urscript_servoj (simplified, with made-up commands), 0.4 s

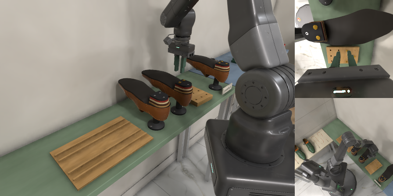R joints 56 37 94 1 49 -108, 262 -415 165, 0 1 -100, 78 -62 0, 22. Torso joints 508. Camera 305 464 519, 10 -86 -50, -99 -12 0
servoj([0.9785, 0.6406, 1.6426, 0.0105, 0.8620, -1.8834])
rq_move(203)
set_torso([0.508])

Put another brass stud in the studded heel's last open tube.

servoj([1.0738, 0.8325, 1.4434, 0.0060, 0.8647, -1.9761])
